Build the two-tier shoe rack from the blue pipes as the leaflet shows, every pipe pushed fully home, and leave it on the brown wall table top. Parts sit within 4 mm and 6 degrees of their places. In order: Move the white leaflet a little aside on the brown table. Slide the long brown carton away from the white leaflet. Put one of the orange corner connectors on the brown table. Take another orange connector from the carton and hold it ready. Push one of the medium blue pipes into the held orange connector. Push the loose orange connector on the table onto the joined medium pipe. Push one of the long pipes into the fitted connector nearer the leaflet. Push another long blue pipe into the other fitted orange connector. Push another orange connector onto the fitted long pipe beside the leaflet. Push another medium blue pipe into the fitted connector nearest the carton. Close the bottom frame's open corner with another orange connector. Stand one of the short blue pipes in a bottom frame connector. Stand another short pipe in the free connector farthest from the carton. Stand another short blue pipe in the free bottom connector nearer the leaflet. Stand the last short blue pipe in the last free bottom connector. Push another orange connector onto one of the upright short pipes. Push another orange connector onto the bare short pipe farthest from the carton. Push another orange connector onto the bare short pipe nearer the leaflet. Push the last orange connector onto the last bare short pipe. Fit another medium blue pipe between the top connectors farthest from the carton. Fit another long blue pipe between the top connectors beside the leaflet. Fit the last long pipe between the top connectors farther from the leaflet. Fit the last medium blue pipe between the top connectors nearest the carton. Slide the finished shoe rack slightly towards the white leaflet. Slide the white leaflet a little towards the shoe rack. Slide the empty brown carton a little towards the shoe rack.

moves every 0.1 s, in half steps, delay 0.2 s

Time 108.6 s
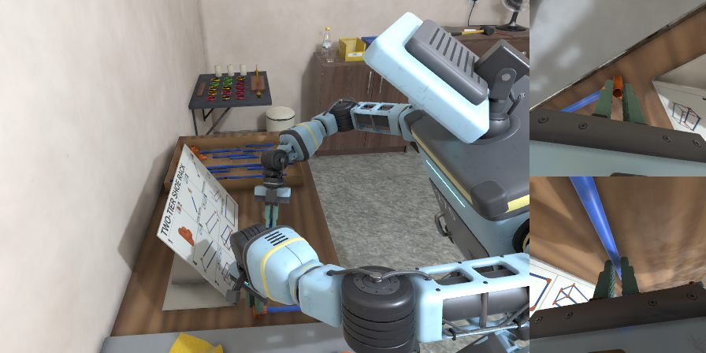C534 R502688455492586450599500484011e569622526 L492684380500600500425500566015e538606322

R501498487 L500500500500496500500
R501500492
R502500494
R501500496
R501500496
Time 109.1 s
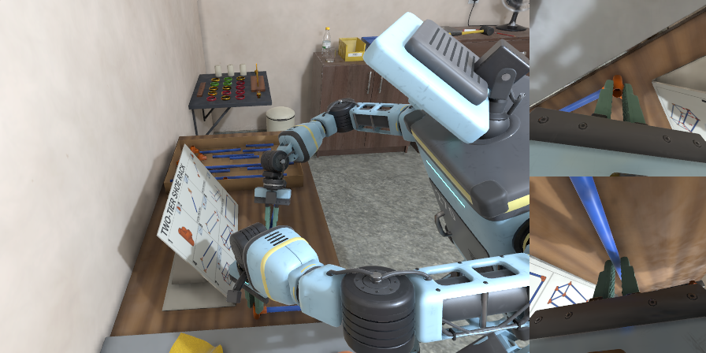C534 R503688453492586450599500484011e568622525 L492684380500600500423500564015e538606322

R503500499
R504500500
R502500501
R484500502500492500500 L500500500500502500500
R464500503500482500500
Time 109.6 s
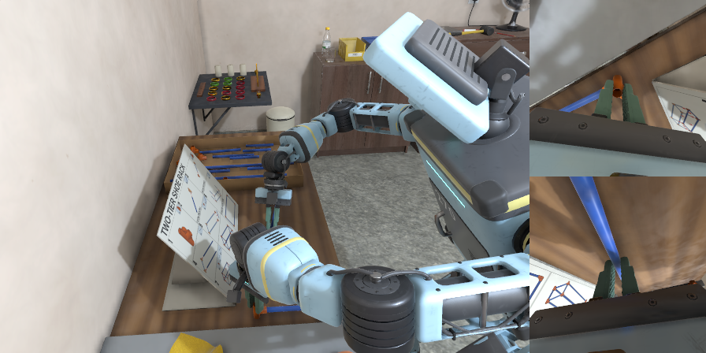C534 R503688452492586449599500484011e568622525 L492684380500600500423500564015e538606322

R454500502500480500500 L498502499500502500500
R453500499500482500500 L498500499500504500500
R457500496500482500500e458500458 L500500500500504500500
R461500496500484500500
R477500498 L500500500500502500500
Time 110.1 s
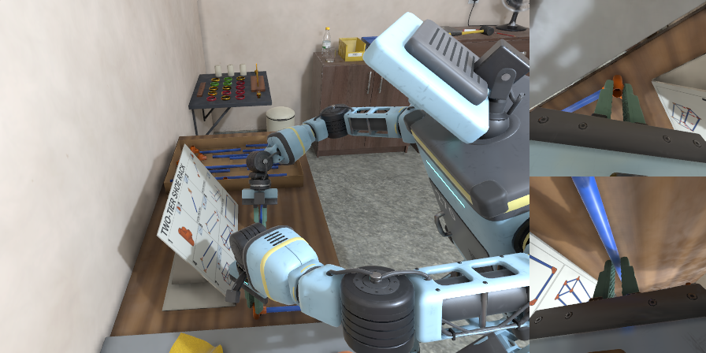C534 R492688452501586448600499501011e558624516 L491684380500600500425500566015e538606322

R493500497
hold
hold
hold
R500500496
